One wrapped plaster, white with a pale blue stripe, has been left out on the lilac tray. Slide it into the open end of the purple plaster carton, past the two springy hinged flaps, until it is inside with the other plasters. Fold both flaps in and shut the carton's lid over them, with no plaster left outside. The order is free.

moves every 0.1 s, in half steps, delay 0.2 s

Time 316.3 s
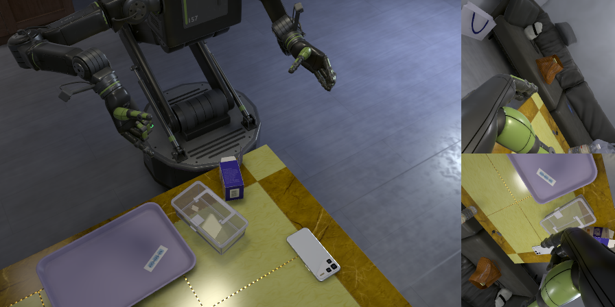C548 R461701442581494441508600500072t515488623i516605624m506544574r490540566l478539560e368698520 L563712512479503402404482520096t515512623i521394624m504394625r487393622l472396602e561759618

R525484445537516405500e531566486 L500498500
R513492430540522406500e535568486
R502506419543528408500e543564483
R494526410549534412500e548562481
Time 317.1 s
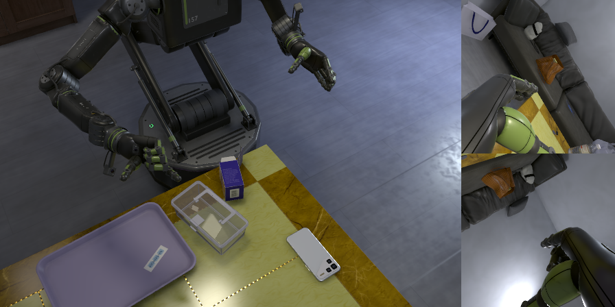C548 R462708409513476404599508511072t515488623i516605624m506544574r490540566l478539560e386724512 L563712512479503402404482520096t515512623i521394624m504394625r487393622l472396602e561759618

R504594445559534453500e556520473
R509584458555530461500e552510475
R513570469554524468500e546500475
R516552476548518470500e542494475
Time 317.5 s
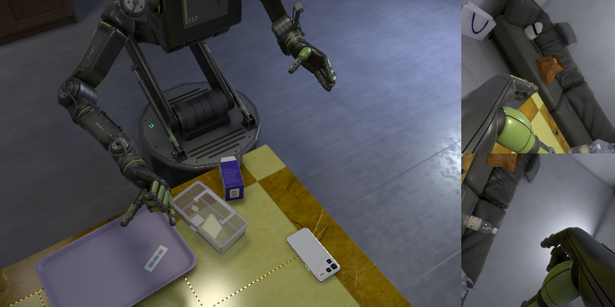C548 R461730397486518403594473481072t515488623i516605624m506544574r490540566l478539560e398729507 L563712512479503402404482520096t515512623i521394624m504394625r487393622l472396602e561759618

R519534484543512472500e533488476
R519520488540508475500e528482478
R516508491538504476500e523480478
R515500494534502478500e520478479
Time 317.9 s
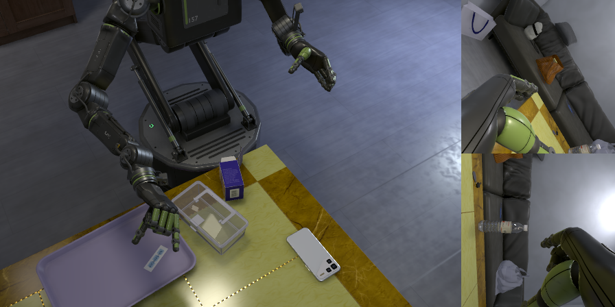C548 R464740393483552416585465461072t515488623i516605624m506544574r490540566l478539560e406727501 L563712512479503402404482520096t515512623i521394624m504394625r487393622l472396602e561759618

R514498497533502480500e517476483
R508496499532500483500e515476483
R499502503533500487500e512478487
R488508507535498490500
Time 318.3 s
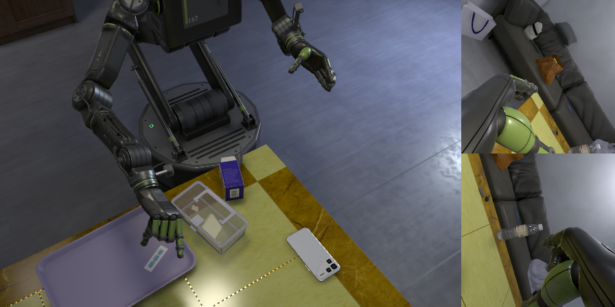C548 R467742392491573433579464451072t515488623i516605624m506544574r490540566l478539560e410722497 L563712512479503402404482520096t515512623i521394624m504394625r487393622l472396602e561759618

R479514513537496496500
R467522520541494501500
R464524527541492505500
R461522531535490507500
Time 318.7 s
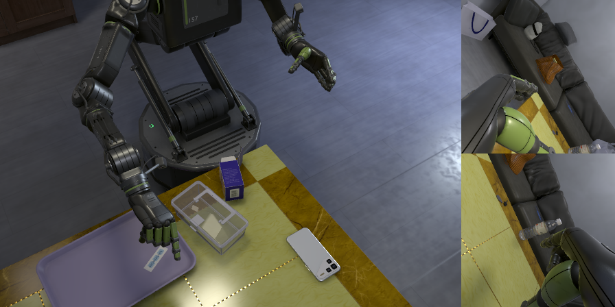C548 R463746395495589456580477444072t515488623i516605624m506544574r490540566l478539560e411717495 L563712512479503402404482520096t515512623i521394624m504394625r487393622l472396602e561759618

R463520532530490505500
R467516530526492505500
R473512528523492504500
R478508526519492503500
